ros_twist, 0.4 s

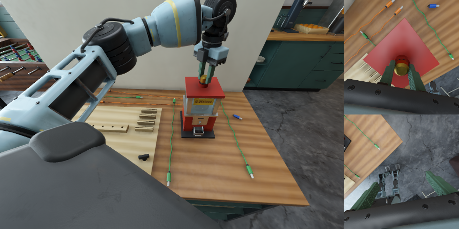R 379 -280 406, -1 1 -100, 0 -100 -1, 110. L 608 175 268, 0 0 -100, -40 -92 0, 31. Base. Head 32 45. Camera 155 44 520, 60 37 -71, 53 -85 0

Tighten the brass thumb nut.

right_twist: {linear: {x: 0.000, y: 0.000, z: 0.000}, angular: {x: 0.00, y: 0.00, z: 0.00}}
right_gripper: {position: 0.110}
left_twist: {linear: {x: 0.002, y: 0.001, z: 0.000}, angular: {x: 0.00, y: 0.00, z: -0.01}}
left_gripper: {position: 0.042}
cmd_vel: {linear: {x: 0.000, y: 0.000}, angular: {z: 0.000}}
head: {pan: 0.00, tilt: 0.00}
